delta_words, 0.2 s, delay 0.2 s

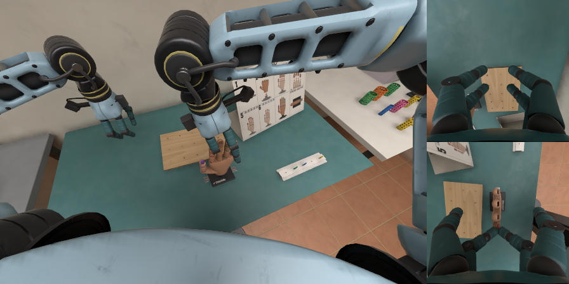R 15 300 206, 21 97 9, 37 0 -93, 112, tips 19 -66 131, 19 66 131, -19 7 127, -19 -7 127. L -285 366 297, 0 100 0, -21 0 98, 33, tips 19 24 131, 19 -25 131, -19 -24 131, -19 24 131. Base. Camera 566, 0 83 55, 100 0 0

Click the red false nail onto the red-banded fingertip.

R down 7 ccw 1t500500500i500500500m500486492r500514492 L right 0 tipaway 0 close 1i500500500m500500500r500500500 B500500500
